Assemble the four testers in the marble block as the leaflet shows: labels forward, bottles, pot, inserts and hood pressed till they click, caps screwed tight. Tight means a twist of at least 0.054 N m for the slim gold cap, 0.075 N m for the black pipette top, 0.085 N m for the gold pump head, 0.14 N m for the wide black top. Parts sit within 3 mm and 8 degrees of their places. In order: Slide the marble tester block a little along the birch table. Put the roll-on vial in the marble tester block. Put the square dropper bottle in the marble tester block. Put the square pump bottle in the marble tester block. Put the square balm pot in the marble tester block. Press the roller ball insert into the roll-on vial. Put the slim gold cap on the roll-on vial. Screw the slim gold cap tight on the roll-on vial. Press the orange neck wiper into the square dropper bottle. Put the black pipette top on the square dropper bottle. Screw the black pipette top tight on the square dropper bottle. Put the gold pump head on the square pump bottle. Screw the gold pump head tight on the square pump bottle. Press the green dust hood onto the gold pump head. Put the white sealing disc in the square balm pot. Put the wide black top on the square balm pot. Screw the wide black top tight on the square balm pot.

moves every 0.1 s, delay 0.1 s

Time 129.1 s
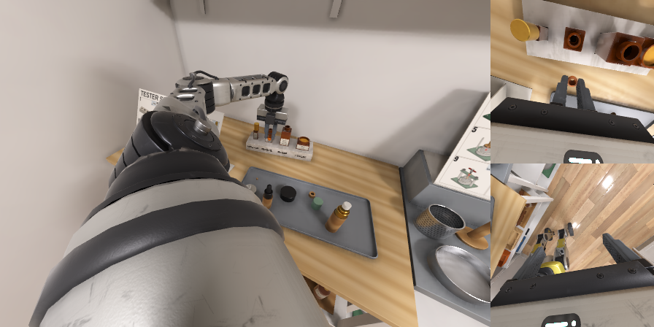C543 R584542189500600500537500407110e552491124 L527604400499600500593501464018e471543356 E568543

hold
hold
L502495509500494500500
L504490519500488500500
L506485529500482500500
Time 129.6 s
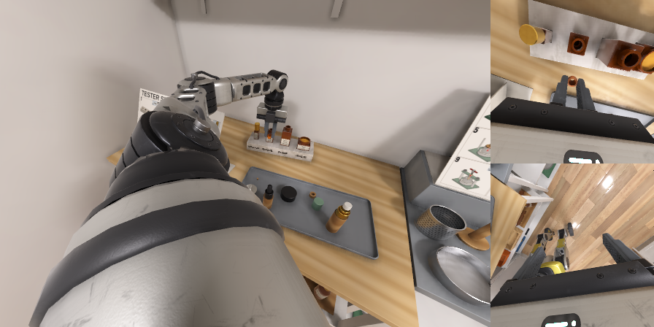C543 R584542189500600500537500407110e552491124 L527603403500600500595500470018e472543356 E568543

L507483534501478500500
L506489529501482500500
L504497521501489501500
L502501511501495501500
hold
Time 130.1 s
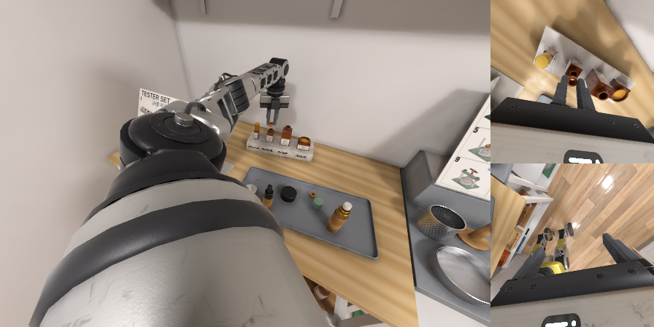C543 R584542189500600500537500407110e552491124 L530598417500600499600500499018e491544356 E568543

hold
hold
hold
L501502499
L501504498
L501505499
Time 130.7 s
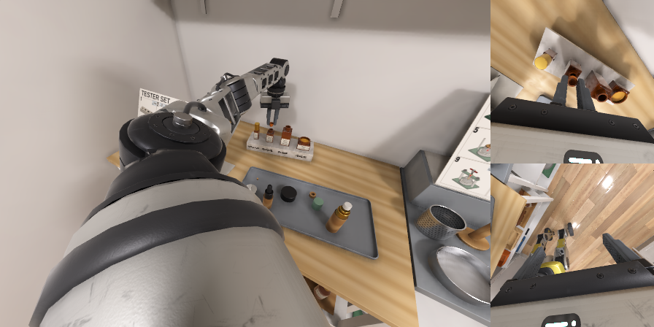C543 R584542189500600500537500407110e552491124 L530598417499600500600501500018e492544356 E568543

L500507500
L500509500
L500509500
L500509500
L500510500
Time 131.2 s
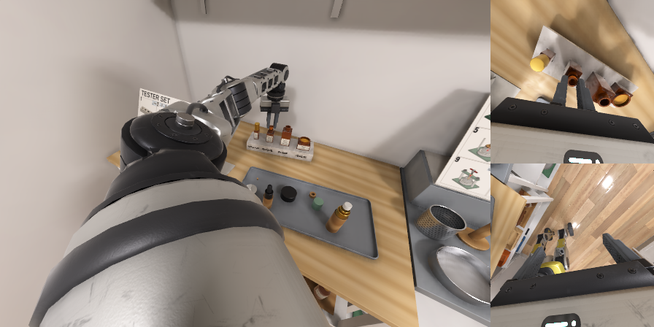C543 R584542189500600500537500407110e552491124 L530602417499600500600501500018e492545355 E568543

L500509500
L500511500
L500511501
hold
L500506501
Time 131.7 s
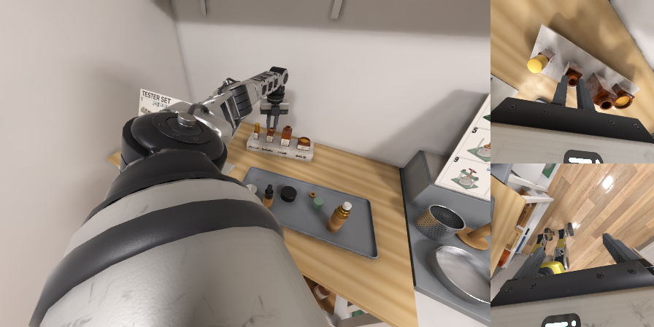C543 R584542189500600500537500407110e552491125 L530604417500600501600500500018e493546356 E568543

L500502501
L500501501
hold
hold
hold
Le499495501
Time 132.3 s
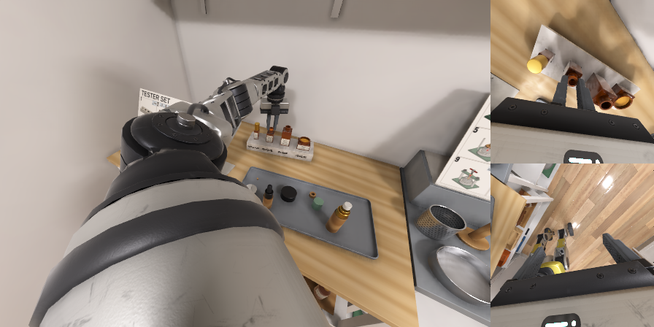C543 R584542189500600500537500407110e552491124 L530604417500600500600500500018e493546355 E568543

hold
Le499493502
hold
Le498492501
hold
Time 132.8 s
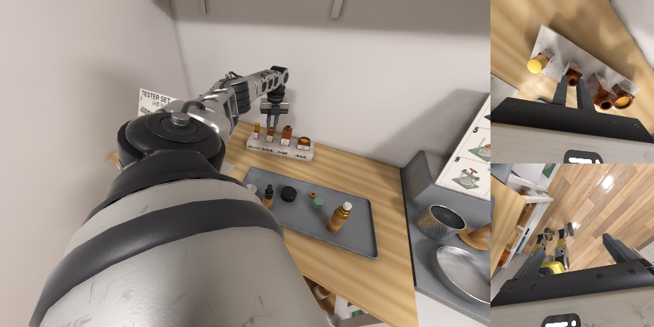C543 R584542189500600500537500407110e552491124 L530604417499600500600501500018e493543356 E568543

Le500492501
hold
Le500492500
hold
Le501494500
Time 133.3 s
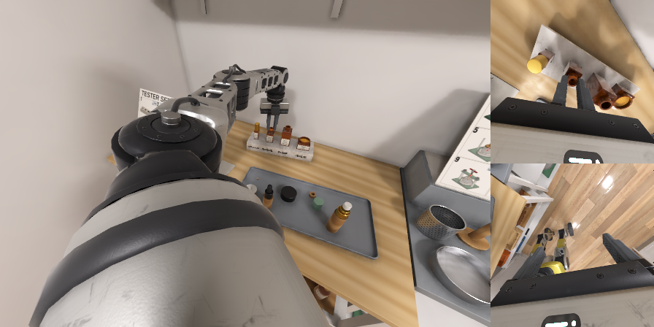C543 R584542189500600500537500407110e552491124 L530604417500600500600500500018e492539356 E568543

hold
Le502494500
hold
hold
hold
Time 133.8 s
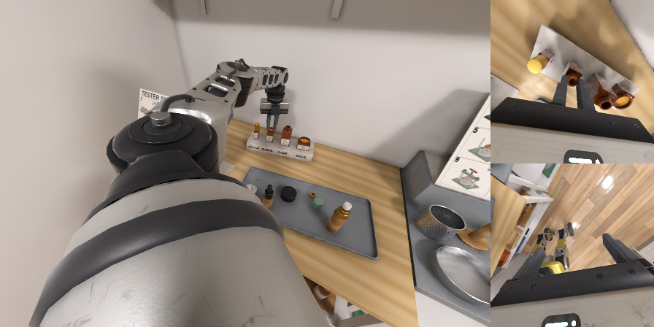C543 R584542189500600500537500407110e552491124 L530604417500600500600500500018e493536356 E568543

L500501501500500500525
hold
hold
hold
L500499497500499500500
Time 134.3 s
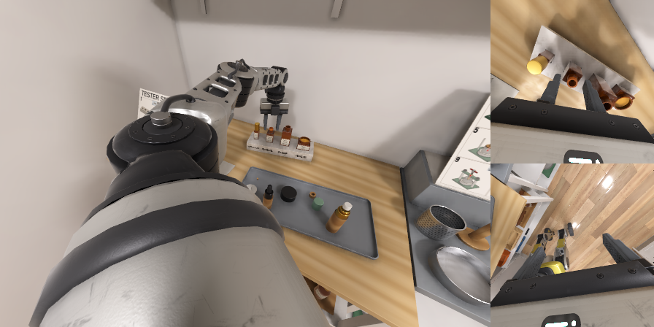C543 R584542189500600500537500407110e552491124 L530604417500600500600500500043e493536356 E568543

L498499487500494500500
L496498476500489500500
L495496464500484500500
L495495457500481500500
L494495452500478500500
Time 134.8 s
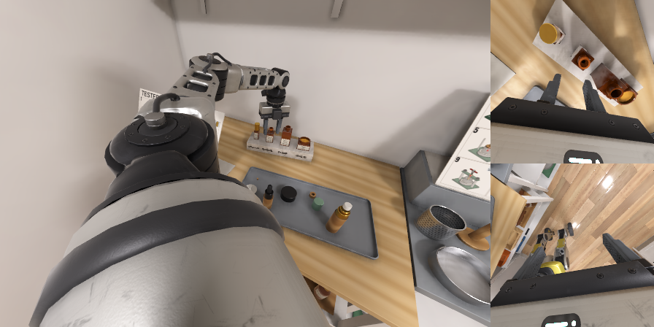C543 R584542189500600500537500407110e552491124 L529603404500600500598500519043e479533357 E568543

L493495448499476500500
L493495446499476500500
L494495446499475500500
L493495446499475500500
L493495445499475500500
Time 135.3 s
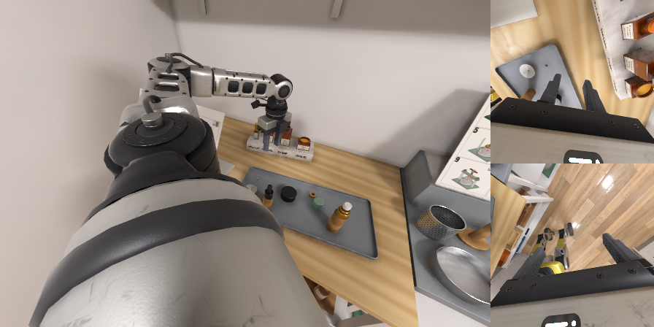C543 R584542189500600500537500407110e552491124 L525600376500600501580499560043e459533354 E568543

L493494445499475500500
L493495446499475501500
L493496446499475501500
L493496446499475500500e494502496
L494499453499480500500e498503498
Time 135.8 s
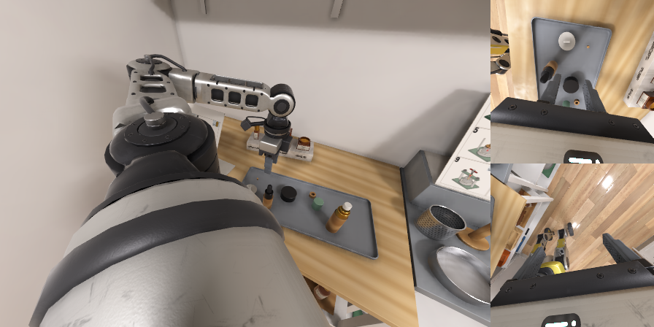C543 R584542189500600500537500407110e552491124 L521597346500600501543499590043e450533350 E568543

L496504466499487500500
L498505481499493501500
L499504492499497501500
hold
L500501500
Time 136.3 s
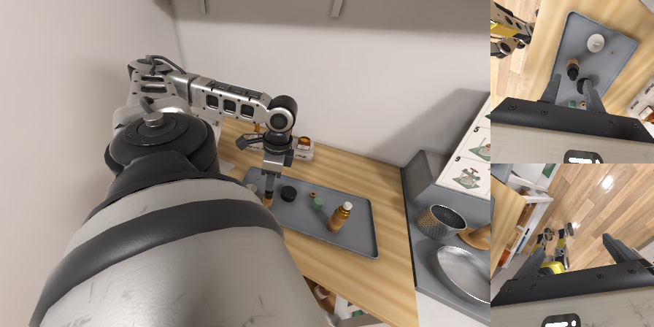C543 R584541189500600500537500407110e552491124 L519598333500600500526500597043e450533350 E568543

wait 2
L500501500
L501509501
L501517501
L501521501
L500522501
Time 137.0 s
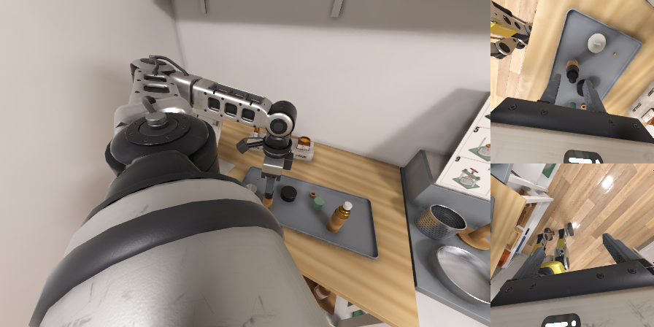C543 R584541189500600500537500407110e552491124 L520602333500600500526500596043e451533351 E568543

L500520500
L500517500
L500512500
L500507500
L500503500
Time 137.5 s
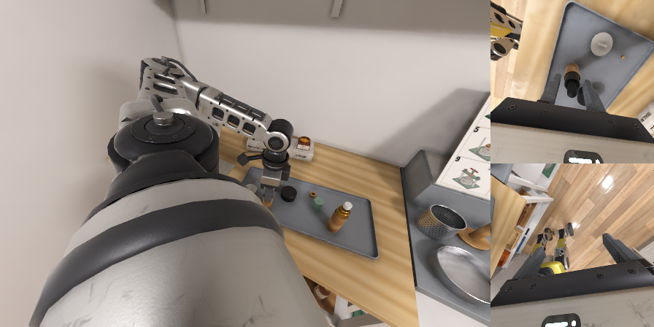C543 R584541189500600500537500407110e552491124 L520612333500600500526500596043e454534352 E568543

L500501500
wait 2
L500500500500500500460
L500500500500500500460
L500500500500500500460
hold
L500500500500500500465
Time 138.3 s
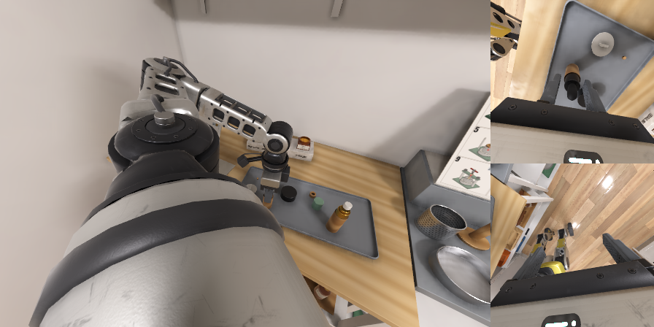C543 R584541189500600500537500407110e552491124 L520613333500600500526500596034e454534352 E568543

hold
L500498500
L500486500
L500472500
L499461502500497500500
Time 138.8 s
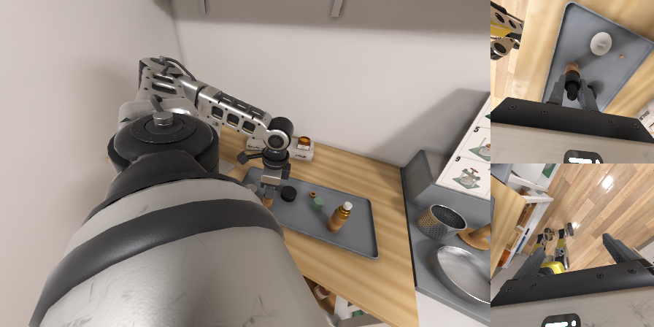C543 R584541189500600500537500407110e552491124 L520609333500600500526500596026e453533352 E568543

L498457506500491500500
Re500499500 L494470517500475500500e485503493
L491487527500459500500e484505491
L489495532500451500500
L488496533500450501500
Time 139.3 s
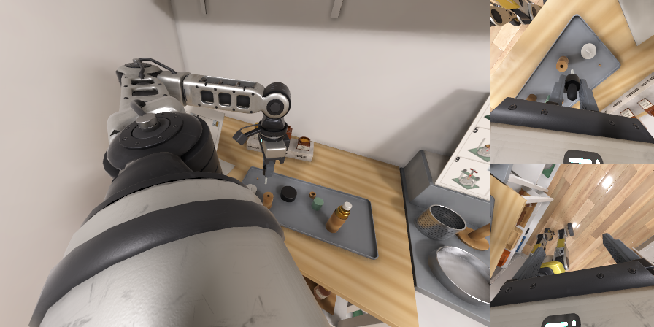C543 R584542189500600500537500407110e552491124 L517594342501600500480500598026e445534348 E568543

L489495533500451500500
L489495533500451500500
L488495533500451500500e494505495
L488495533501451500500
L489495532501451500500
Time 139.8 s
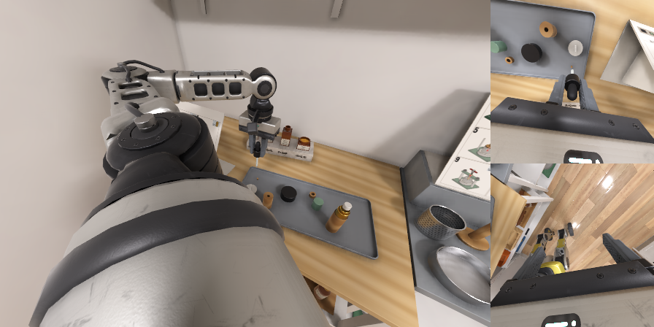C543 R584542189500600500537500407110e552491124 L510591360501600499409501541026e440535345 E568543

L489495532500451501500
L489495533500451501500
L489495533501451500500e502502501
L489494532501451500500e503503502
L489494532500451500500e506500504
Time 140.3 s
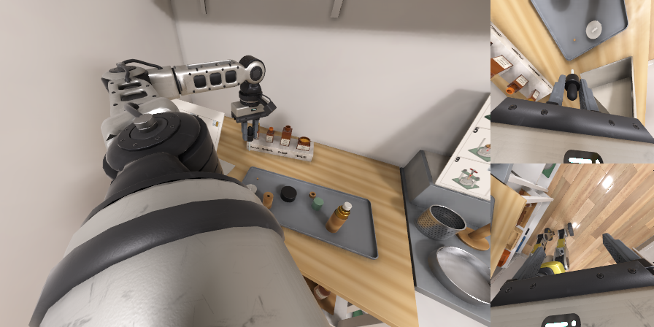C543 R584542189500600500537500407110e552491124 L504588379500600500414500450026e440535345 E568543

L489495533500451500500e508500505
L489495533501451500500
L489495532501451501500
L489495531501452501500
L492496525501461500500
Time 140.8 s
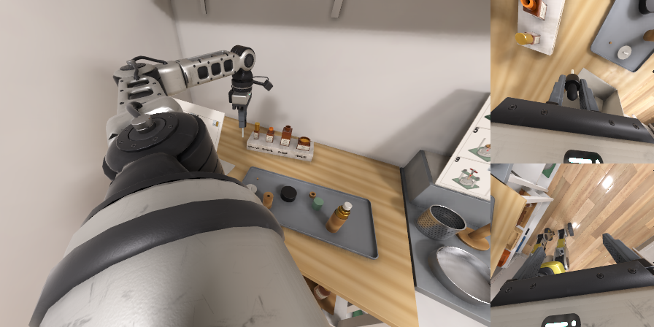C543 R584542189500600500537500407110e552491124 L498585397500600500490500401026e445535347 E568543

L494498518501473500500
L496499510501486500500
L499499503
hold
L500500500500500500500
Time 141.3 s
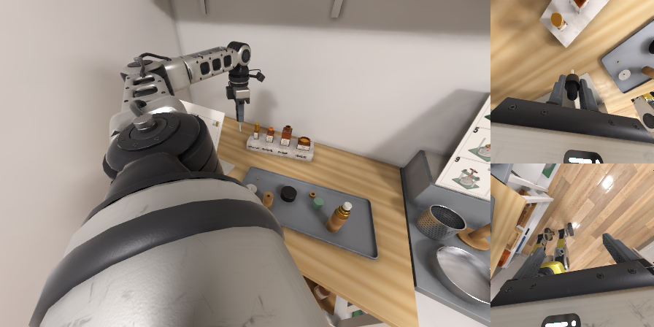C543 R584542189500600500537500407110e552491124 L496584403500600501525501403026e448534349 E568543

L500500500 B500500499
B500500489
B500500472
R500500499 L502499499 B500500456
B500500450
L501500500 B500500455
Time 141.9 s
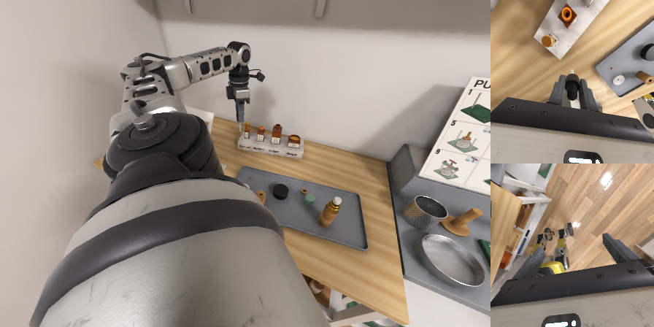C543 R584542189500600500537500407110e552491124 L496584403500600500525500403026e448534349 E568543

B500500469
B500500487
R500500501 L498500500
L498500500
hold
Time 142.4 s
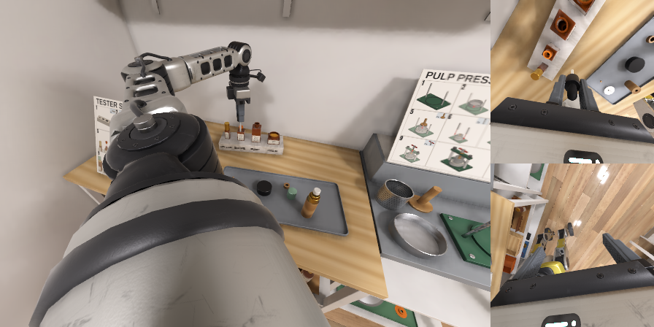C543 R584542189500600500537500407110e552491124 L496584403500600501525501403026e448534349 E568543

hold
L500498509500491500500
L501497520500481500500
L502497530500473500500
L502497535501468500500
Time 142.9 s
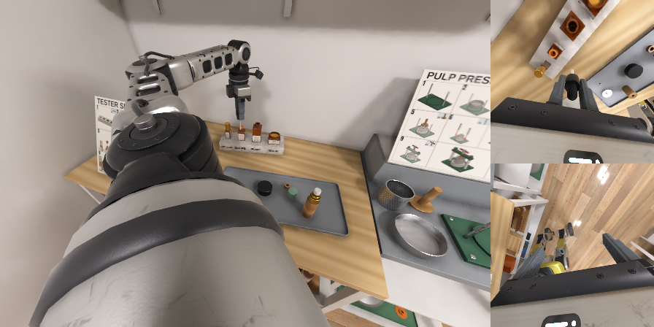C543 R584542189500600500537500407110e552491124 L496583407500600500538500408026e451533351 E568543

L501500530501474501500
L500504520501483501500
L500505510501492500500
L500503503
L500501501500500500500
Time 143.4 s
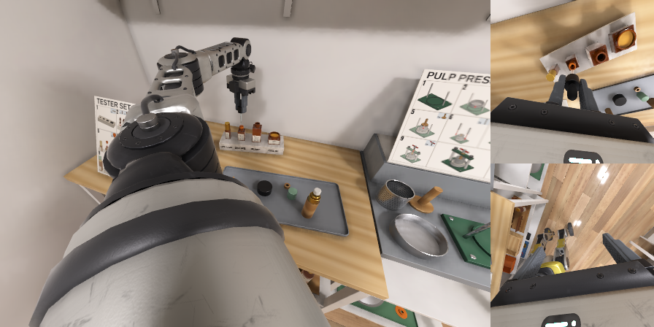C543 R584542189500600500537500407110e552491124 L497584420500600501571501430026e465531355 E568543

hold
hold
hold
L500505500
L501511500
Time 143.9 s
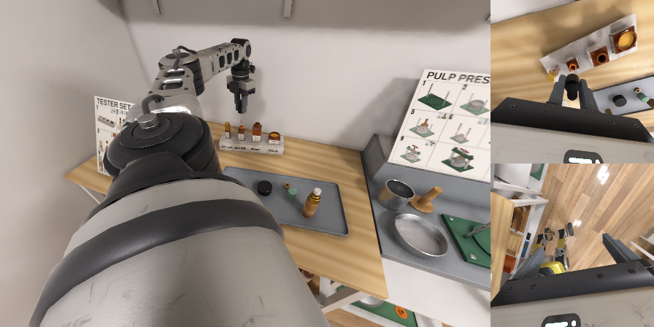C543 R584542189500600500537500407110e552491124 L497584421500600501571501430026e465531355 E568543

L501514500
L501515500
L500518500
L500522500
L500523500
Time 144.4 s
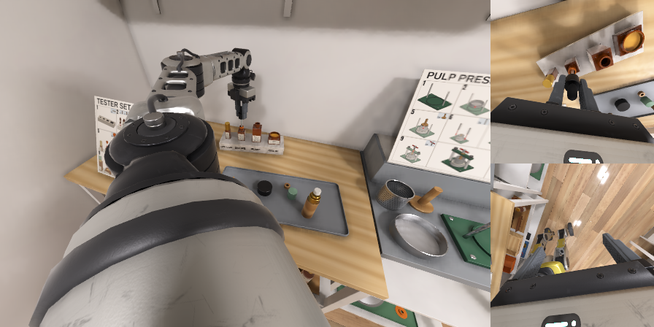C543 R584542189500600500537500407110e552491124 L497592421500600501571501430026e466533356 E568543

L500521500
L499517500
L499514500
L500510500
L501507500
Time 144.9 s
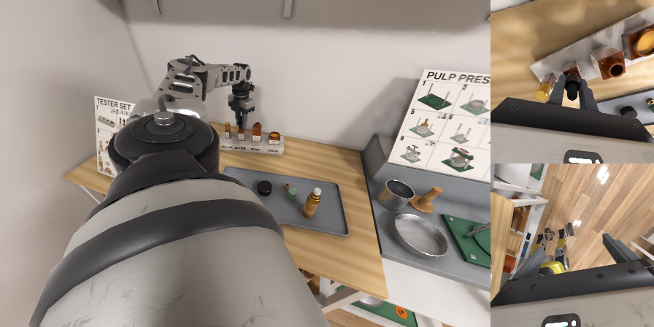C543 R584542189500600500537500407110e552491124 L497603421500600501571501430026e467535356 E568543

hold
L500501500
hold
hold
L500500500500517500500
L500500500500536500500
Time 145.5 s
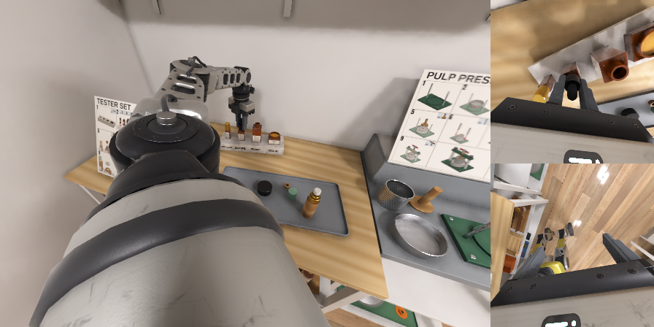C543 R584542189500600500537500407110e552491124 L497605421500600501569501427026e468535356 E568543

L500500500500548500500
L500500500500553500500
L500500500500555500500
L500500500500556500500
L500500500500556500500
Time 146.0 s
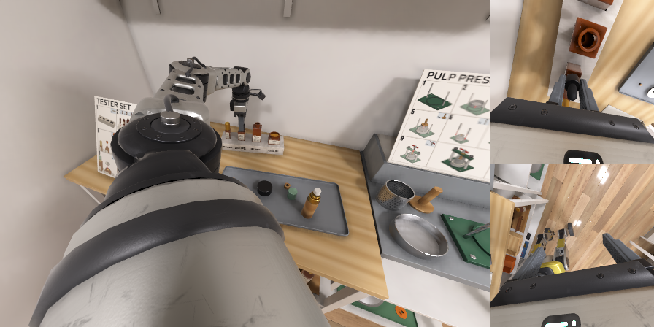C543 R584542189500600500537500407110e552491124 L497605421500600501480501402026e468535356 E568543

L500500500500556500500e502497502
L500500500500556500500
L500500500500556500500
L500500500500556500500
L500500500499556500500
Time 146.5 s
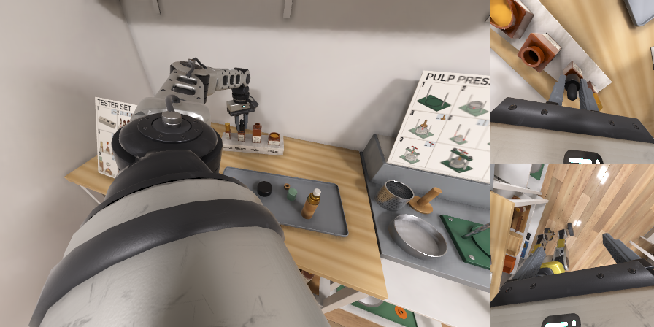C543 R584543189500600500537500407110e552491124 L497606421501600500405501470026e468536356 E568543

L500500500499556500500
L500500500500556500500
L500500499500556500500
L500500499500556500500
L500500500500556500500
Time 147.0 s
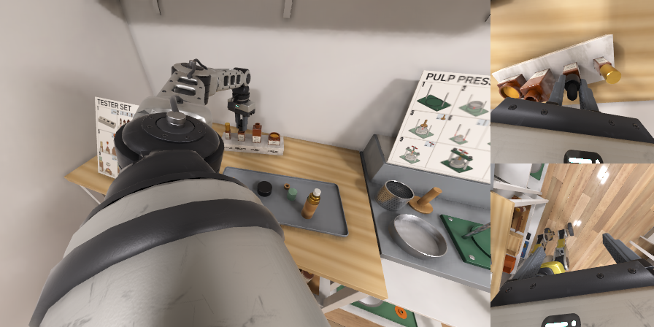C543 R584543189500600500537500407110e552492124 L497606421500600500428500569026e469536356 E568543

L500500500499556500500
L500500500499556500500
L500500499500556500500
L500500499500556500500e498498501
L500500500500556500500
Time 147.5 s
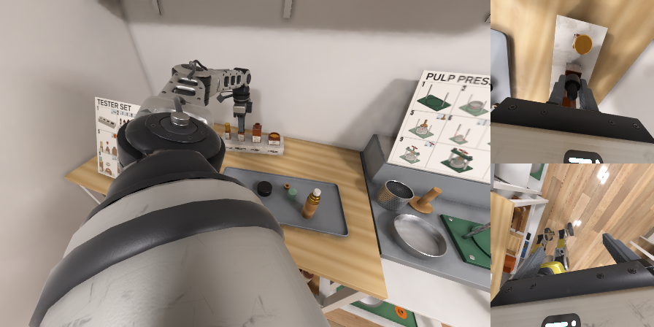C543 R584542189500600500537500407110e552491124 L497606421500600500526500597026e469537356 E568543

L500500500500556500500
L500500500500556500500
L500500500500556500500
L500500500500555500500
L500500500500550500500
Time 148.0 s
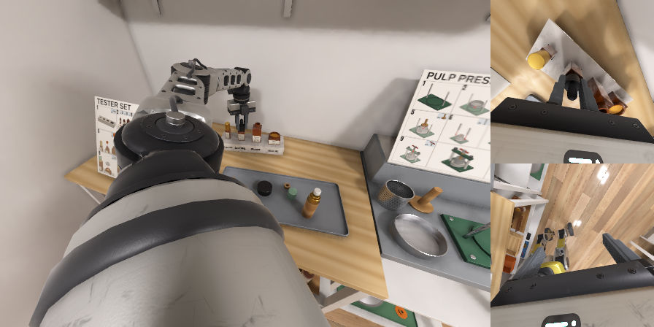C543 R584542189500600500537500407110e552491124 L497606421499600500597501524026e468536356 E568543

L500500500500541500500e500497501
L500500500500524500500
L500500500500509500500
hold
hold
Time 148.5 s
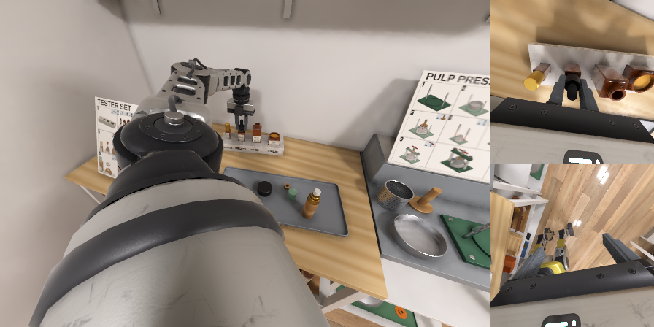C543 R584543189500600500537500407110e552491124 L497606421500600501596501474026e468536356 E568543

L500500500500500500511
hold
hold
hold
L500500500500497500500
L500500500500482500500
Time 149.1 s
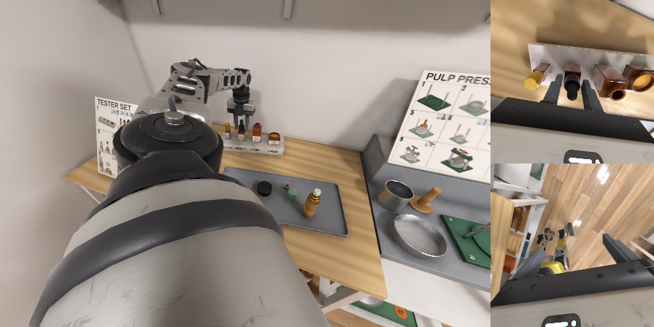C543 R584542189500600500537500407110e552491124 L497606421500600500596501473037e468536356 E568543

L500500500500465500500
L500500500500453500500
L500500500500446500500
L500500500500444500500
L500500500500444500500
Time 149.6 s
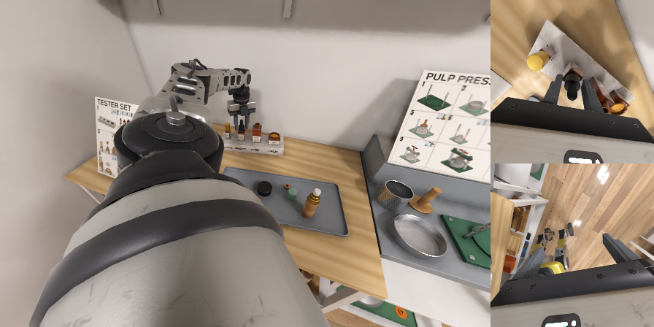C543 R584542189500600500537500407110e552491124 L497606420500600500592500540037e468536356 E568543

L500500500500443500500
L500500500500443500500
L500500500500444500500
Re500501500 L500499500500444500500e502497501
L500499500500443500500
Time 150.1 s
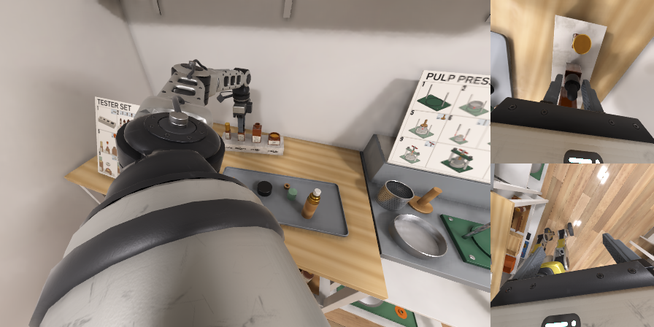C543 R584542189500600500537500407110e552491124 L497606421500600500508500600037e468537356 E568543

L500499500500443500500
L499501500499444500500
L500500500500444500500
L501500500500443500500
L500500500500443500500
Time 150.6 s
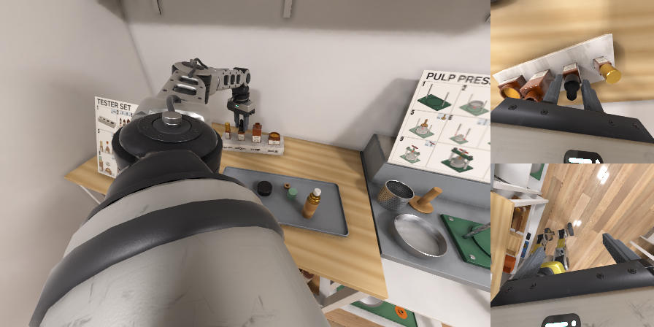C543 R584542189500600500537500407110e552491124 L497606421500600500416501554037e469536356 E568543

L500500500500444500500
L500500500500444500500
L500500500500443500500
L500499500500443500500
L500499500500444500500
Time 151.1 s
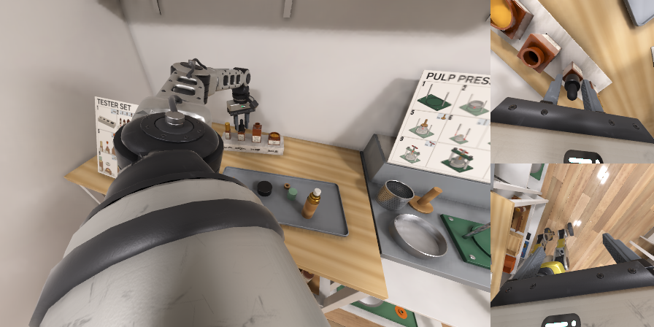C543 R584542189500600500537500407110e552491124 L497606421501600500413501451037e468536356 E568543

Re500501500 L500500500500444500500e500496500
L500500500500443500500
L500499500500443500500
L499500500500444501500
L500500500500445500500
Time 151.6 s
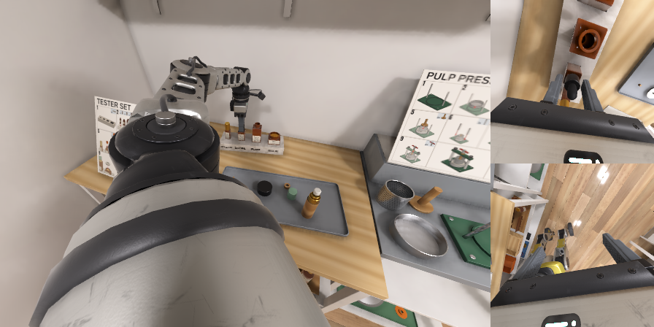C543 R584542189500600500537500407110e552491124 L497605421500600500502500400037e468535356 E568543

L500500500500449500500
L500500500500457500500
L500500500500475500500
hold
hold
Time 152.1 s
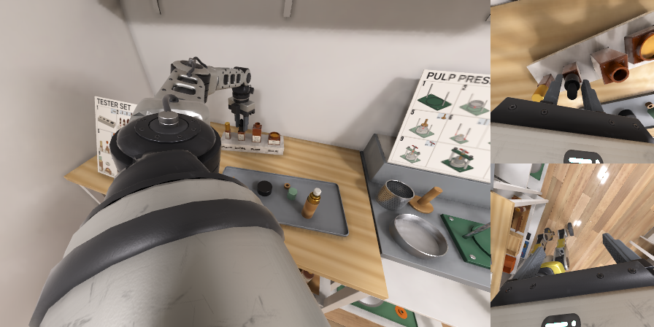C543 R584542189500600500537500407110e552491124 L497605421500600500575500434037e468535356 E568543

hold
L500500500500500500463
hold
hold
hold
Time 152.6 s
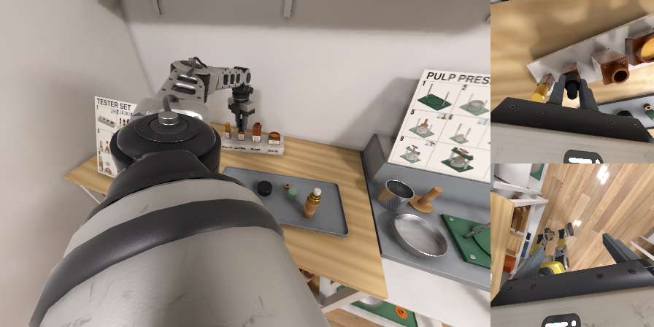C543 R584542189500600500537500407110e552491124 L497605421500600500575500434026e468535356 E568543

L500500500500510500500
L500500500500527500500
L500501500500542500500
L500501500500551500500
L500501500500555500500
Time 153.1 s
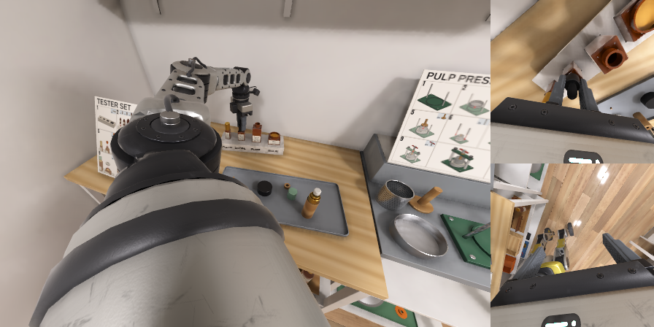C543 R584542189500600500537500407110e552491124 L497605421500600500537500407026e468536356 E568543

L500501500500556500500
L500501500500556500500
L500501500500557500500e500498501
L500501500500557500500
L500500500500556500500
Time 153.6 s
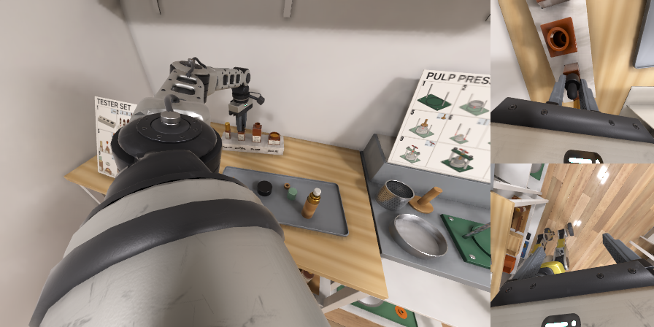C543 R584542189500600500537500407110e552491124 L497606421501600501436501423026e468536356 E568543

L500501500500556500500
L500501500500557500500
L500500500500557500500
L500500500500557500500
L500500500500556500500
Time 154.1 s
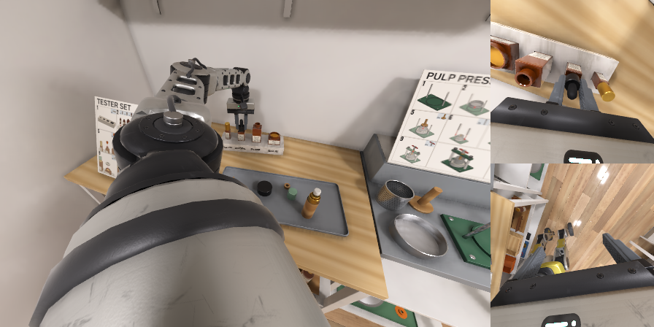C543 R584542189500600500537500407110e552491124 L497606421501600500402501520026e468536356 E568543

L500500500500556500500
Re500501500 L500500500500557500500e503497501
L500500500500557500500
L500500500500556500500
L500501500500556500500
